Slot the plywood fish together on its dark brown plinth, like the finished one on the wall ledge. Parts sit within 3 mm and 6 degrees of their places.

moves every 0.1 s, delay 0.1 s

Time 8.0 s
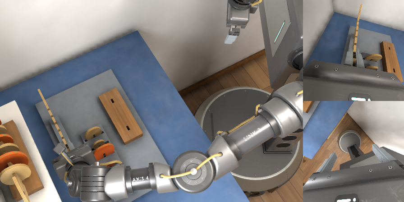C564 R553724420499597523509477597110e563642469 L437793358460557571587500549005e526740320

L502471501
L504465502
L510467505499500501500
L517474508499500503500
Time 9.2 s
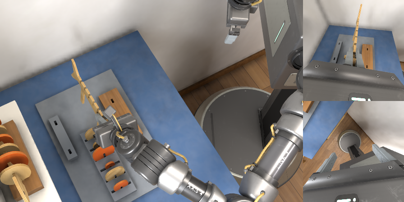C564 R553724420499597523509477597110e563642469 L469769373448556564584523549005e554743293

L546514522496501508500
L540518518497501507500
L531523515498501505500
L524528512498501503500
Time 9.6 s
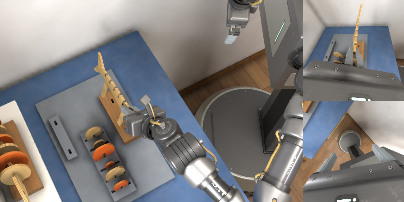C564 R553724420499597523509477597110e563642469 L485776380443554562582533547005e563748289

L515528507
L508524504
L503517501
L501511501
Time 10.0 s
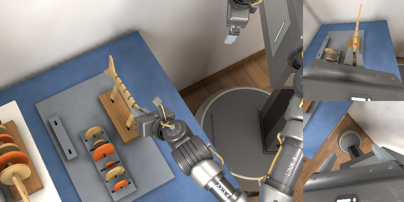C564 R553724420499597523509477597110e563642469 L489785382443554562582534546005e566752289

hold
hold
hold
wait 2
L498504500
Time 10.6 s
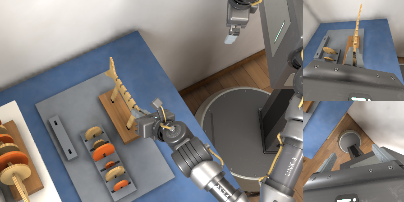C564 R553724420499597523509477597110e563642469 L489786382443554562582534546005e566753289

L496508500
L496509501
L497506500
L500503499
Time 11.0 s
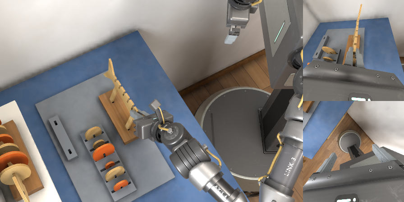C564 R553724420499597523509477597110e563642469 L487789382443554562582534546005e566755290

L502502498
L503501498
L502500498
L502500500
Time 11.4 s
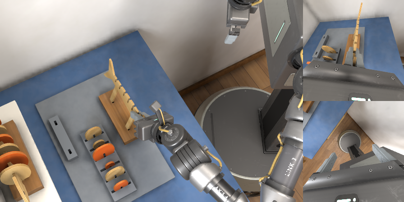C564 R553724420499597523509477597110e563642469 L488790381443554562582534546005e567755290

L502500502
L503500504501500499500
L501499503502500498500
L497499499504500493500
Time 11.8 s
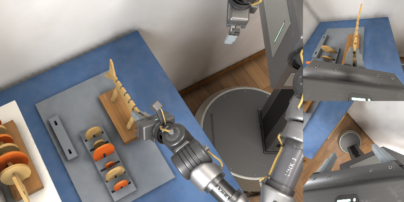C564 R553724420499597523509477597110e563642469 L489790382443554562582533547005e567755290

L491500495507500487500
L487501493509500483500
L485502493510500483500
L487502494508499486500
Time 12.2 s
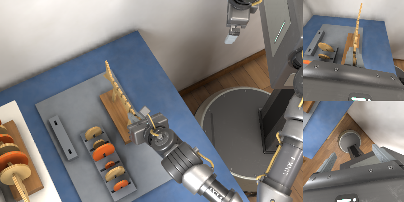C564 R553724420499597523509477597110e563642469 L485790380455557569587511548005e563753291

L490502494506499490500
L494501497503499495500
hold
L499500500499499500500
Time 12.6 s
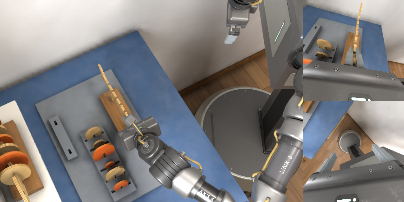C564 R553724420499597523509477597110e563642469 L482790378460557572587500549005e561753292

hold
hold
L500503499
L500506499
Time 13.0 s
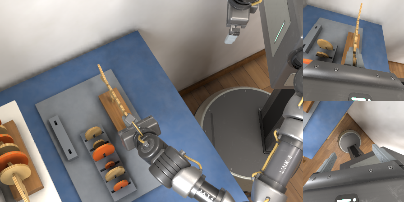C564 R553724420499597523509477597110e563642469 L482791378460557571587500549005e560753292

L500508500
L500507500500500500510
L500504500500500500508
L500502500
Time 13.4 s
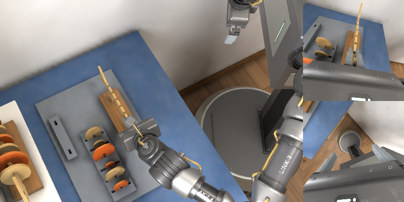C564 R553724420499597523509477597110e563642469 L482793378460557572587500549007e561754293

hold
L500499500
L501492499
L501483498
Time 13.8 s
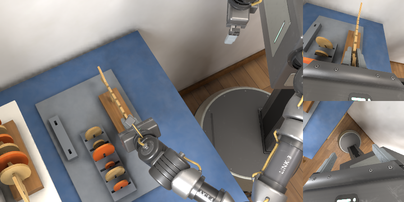C564 R553724420499597523509477597110e563642469 L482793378460557571587500549013e561754292

L503472495
L504466493
L505468490500499500500
L504475488500497499503
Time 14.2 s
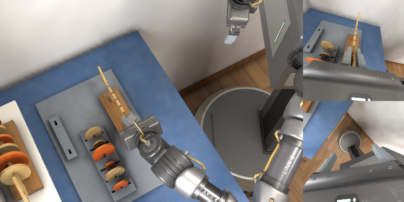C564 R553724420499597523509477597110e563642469 L483782375459557571587500550013e562748290

L502486487500494498500
L499495486499491498500
L496500487499488497500
L493501488499485496500
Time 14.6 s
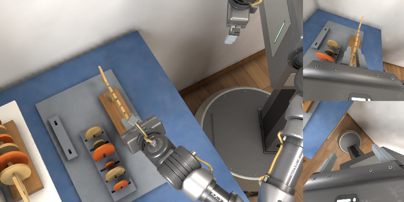C564 R553724420499597523509477597110e563642469 L484778370453559566581498559016e565745287

L491501488499482495500
L490502488498480495504
L490502488498479495500
L490503488498479495505
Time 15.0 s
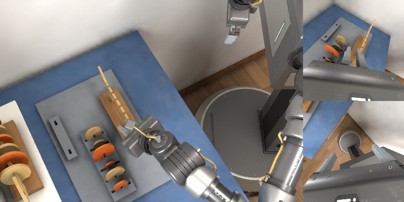C564 R553724420499597523509477597110e563642469 L480779365443563552564495577020e564745288

L490502487499479495500
L490502487499479496500
L491502487498479495500
L492503487498479495503
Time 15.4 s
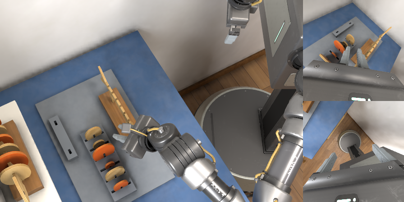C564 R553724420499597523509477597110e563642469 L476780360435568534539493592021e559744290

L492502487498479495500
L492503487498479495500e476489513
L492503488498479495500e474479512
L493503489498479495503e472472514
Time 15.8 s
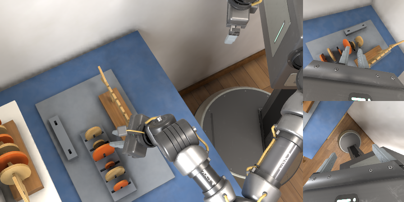C564 R553724420499597523509477597110e563642469 L473781355433573514512493599024e551740295

L494503489498479495500e472472515
L495504489498479495500e472472518
L496505489499479494500e473470521
L496505490499479494500e473465524
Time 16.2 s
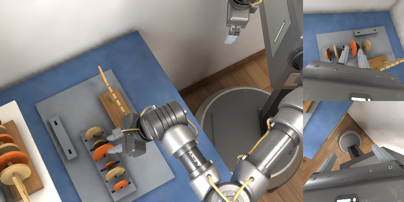C564 R553724420499597523509477597110e563642469 L471783351437577494485495599027e540729301

L496507490499479495500e473463524
L495509490498480495503e477466525
Re500500500 L496515489498483496500e482478522
L495521490499487496500e486489518
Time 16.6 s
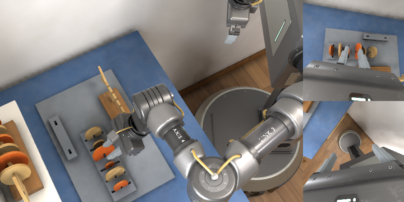C564 R553724420499597523509477597110e562641469 L469786347445581478460498592030e532717310

L496528490499490497500e491499513
L495525492500493499500e492500510
L497526495e493502507
L498525497500499500500e496501505
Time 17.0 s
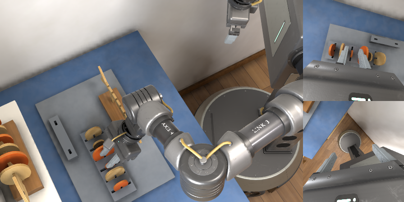C564 R553724420499597523509477597110e563642469 L468796344450582472451500587030e528717314

L498517498e497501503
L499511499
L500505500
hold
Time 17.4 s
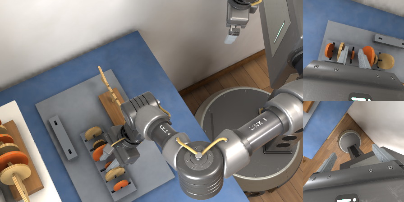C564 R553724420499597523509477597110e563642469 L467802343450582472451500587030e528718315

hold
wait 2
L500502500500500500495
L499504500500500500491
L497508500
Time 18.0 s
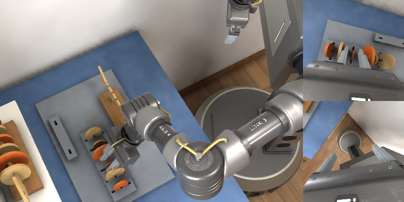C564 R553724420499597523509477597110e563642469 L467802343450582472451500587029e528719315

L496510500
L496511500
L496511500
L497509500
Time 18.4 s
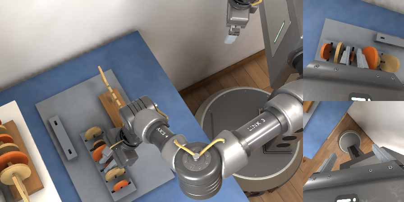C564 R553724420499597523509477597110e563642469 L465806343450582472451500587021e527721316

L498506500
L499503500
hold
hold
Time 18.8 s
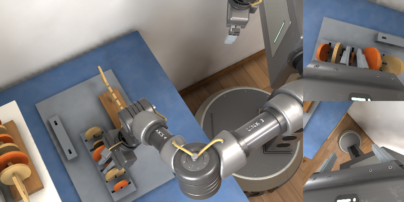C564 R553724420499597523509477597110e563642469 L465808343450582472451500587021e527722316

L500500500500500500478
hold
hold
hold
hold
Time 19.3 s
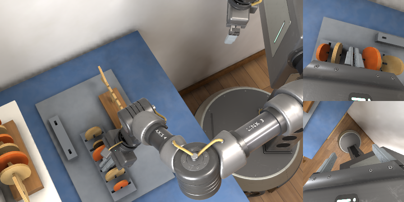C564 R553724420499597523509477597110e563642469 L465808343450582472451500587005e527722316

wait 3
L500492500
L500482500
L500468501
L500459502e501467502
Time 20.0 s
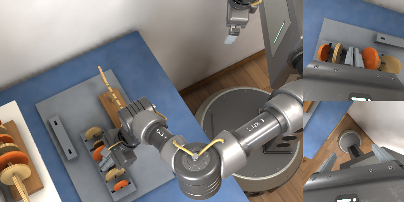C564 R553724420499597523509477597110e563642469 L465804343450582472451500587005e527719315

L500451505e500455507
L500449508e500449512
L500454514e498456517
L499462521e496459523
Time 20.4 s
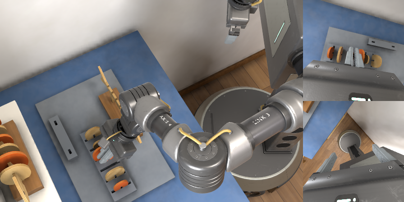C564 R553724420499597523509477597110e563642469 L465786345450582472451500587005e528702319

L499474530e491470530
L498484538e487475538
L498494546e484482546
L498498552e482488551
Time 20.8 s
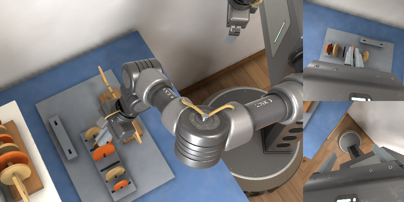C564 R553724420499597523509477597110e563642469 L464777357450582472451500587005e523691332

L498501556e483491556
L498500558e486490559
L498501557e489493558
L499502555e491500553
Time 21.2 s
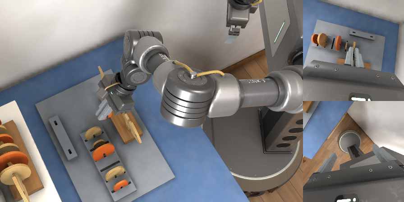C564 R553724420499597523509477597110e563642469 L463777378450582472451500587005e518688354

L499502549e493504546
L499502543
L499501533
L499501525e501499527
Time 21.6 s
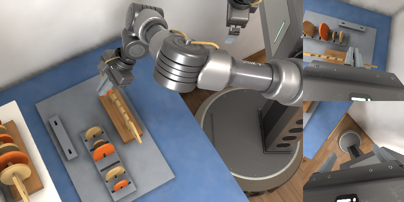C564 R553724420499597523509477597110e563642469 L463778396450582472451500587005e515690370

L499501517e503495521
L500500510e503494516
L500501505
L500503501
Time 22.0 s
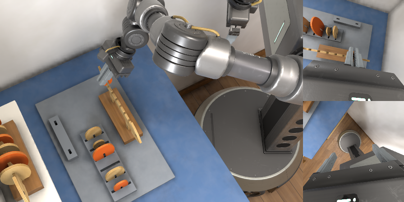C564 R553724420499597523509477597110e563642469 L462778402450582472451500587005e516688376

L500506500
L500505499
L500503500
L500501500
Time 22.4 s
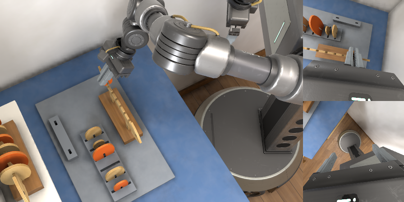C564 R553725420499597523509477597110e563642469 L462780402450582472451500587005e516689376

hold
hold
hold
L501504499
L501508499
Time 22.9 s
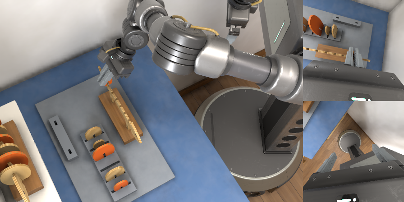C564 R553724420499597523509477597110e563642469 L462780402450582472451500587005e516689376

L501512499
L500514499
L500516500
L500517500
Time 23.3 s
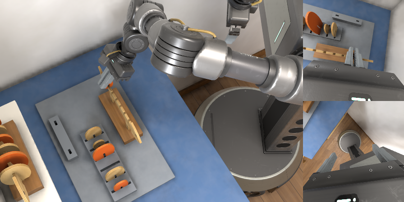C564 R553724420499597523509477597110e563642469 L462785402450582472451500587005e514693376

L500515500
L500512500
L500507500
hold
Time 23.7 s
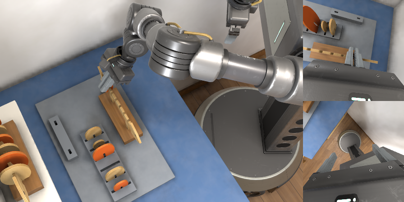C564 R553724420499597523509477597110e563642469 L462790402450582472451500587005e514697377

hold
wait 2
L500502499499500500510
L500502499499500500509
hold
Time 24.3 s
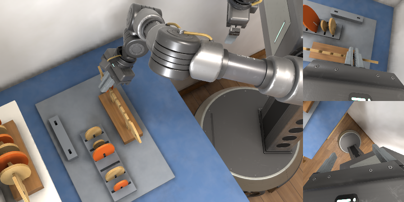C564 R553724420499597523509477597110e563642469 L462790402450581471451500587005e514697377

hold
L500496500
L502488501
L502481500
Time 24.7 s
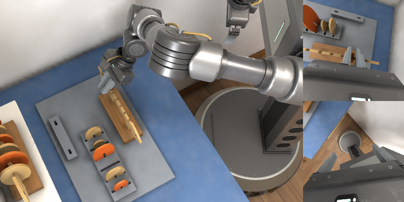C564 R553725420499597523509477597110e563642469 L462790402450581471451500587014e514696377

L503478497
L501482491500500500506e505483490
L500493484
L498501474500500499510
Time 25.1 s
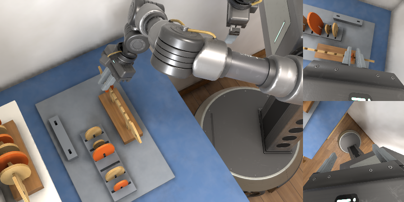C564 R553724420499597523509477597110e563642469 L463783400450581471451500587020e515690374

L497504462
L495503454500500500505
L493505447
L492509445e504511446
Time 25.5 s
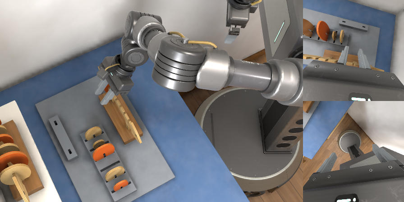C564 R553724420499597523509477597110e563642469 L462784386450582471451501587029e516691359

L493515448e504517449
L493519455e504522456
L494522464500500500500e504525463
L496522474e503524472
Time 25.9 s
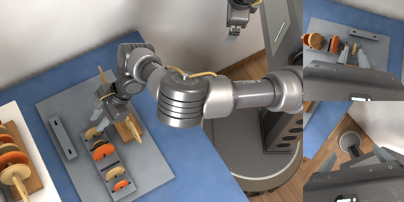C564 R553725420499597523509477597110e563642469 L459790367450582471451501587029e517699342

L498520483e501521482
L499517490500500500500e500520488
L499512496e500516492
L499507499e500512495
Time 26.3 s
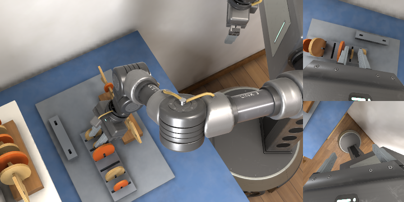C564 R553724420499597523509477597110e563642469 L458797360450582472451500587029e518706336

hold
hold
hold
hold
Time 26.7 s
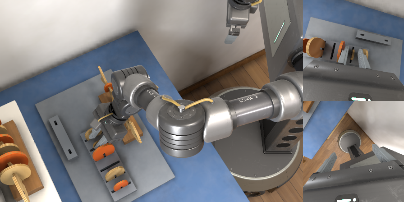C564 R553724420499597523509477597110e563642469 L458798360450582472451500587029e518708336

hold
L500501500
L499503500500500500495
L498507499
L497510499500500500493
L496512499
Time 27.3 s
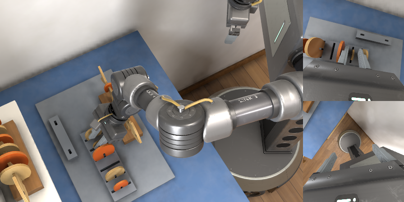C564 R553724420499597523509477597110e563642469 L457800360450582472451500587022e517709336

L495513499
L495512499
L497511499
L498508500
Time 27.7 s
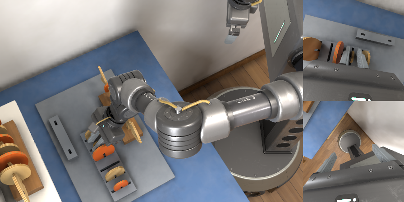C564 R553724420499597523509477597110e563642469 L456805359450582472451500587022e516713337

L498505500
L499502500
hold
hold
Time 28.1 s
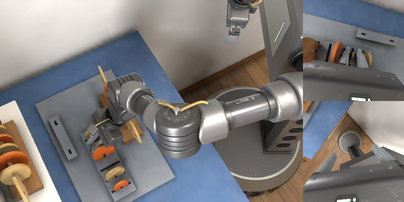C564 R553724420499597523509477597110e563642469 L455807359450582472451500587022e516714337

L500500500500500500478
hold
hold
hold
hold
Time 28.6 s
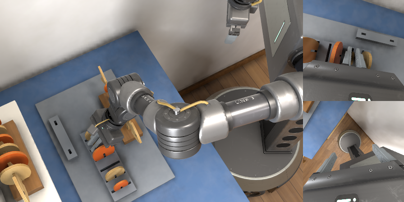C564 R553724420499597523509477597110e563642469 L455807359450582472451500587005e516714337

hold
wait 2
L501493500
L501484500
L500471501
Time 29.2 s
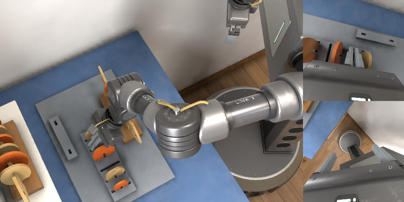C564 R553724420499597523509477597110e563642469 L455804359450582472451500587005e517713336

L500463502
L502458506e504471502
L504459511e504469506
L505465520
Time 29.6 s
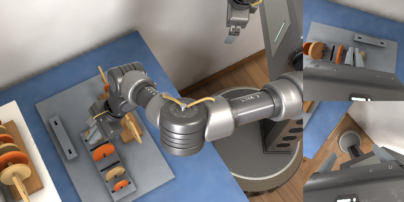C564 R553724420499597523509477597110e563642469 L456790361450582472451500587005e518702336

L507473526
L510480534e496483527
L511482540e496478536
L513484545e497475544
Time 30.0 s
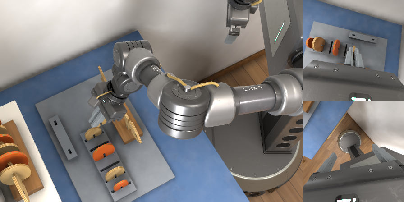C564 R553725420499597523509477597110e563642469 L459781373450582472451500587005e517695346

L513485545e499474546
L513489542e500481542
L511493536e500489535
L508497528e499496526
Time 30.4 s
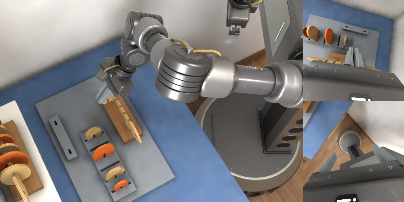C564 R553724420499597523509477597110e563642469 L464776389450582471451500587005e517687362

L506499521e501495522
L504500513e502493517
L503501508e503493513
L501501504
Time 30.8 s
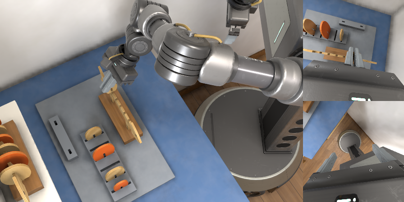C564 R553724420499597523509477597110e563642469 L465776395450582472451500587005e517685369

L500504501
L500505500
L500505500
L500503500
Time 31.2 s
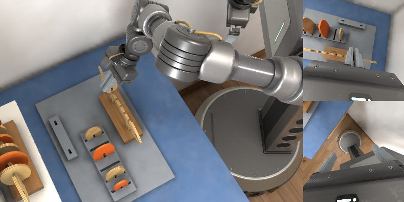C564 R553724420499597523509477597110e563642469 L465778396450582472451500587005e517686370

hold
L500500500
hold
hold
L500505500
